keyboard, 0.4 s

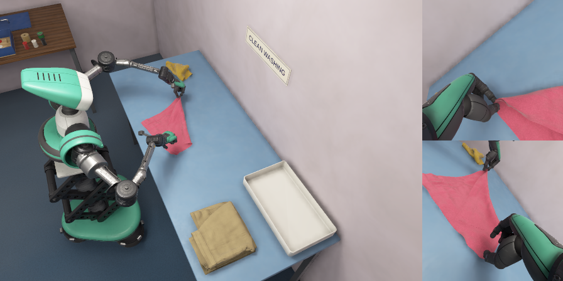R -212 1440 1149, 6 99 11, 47 -12 88, 17, tips 15 25 124, 15 70 125, 6 43 74, -10 40 66, -22 39 59. L -177 1435 1548, -10 99 -6, -87 -11 -47, 0, tips 16 -39 124, 17 -53 125, 6 -45 63, -10 -43 56, -22 -41 51. Base. Camera 2320, 2 77 63, 100 -2 0

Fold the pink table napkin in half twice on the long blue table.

R> d4 r1 s4 k3 q12 j1 L> d11 f25 w13 k2 q4 j3
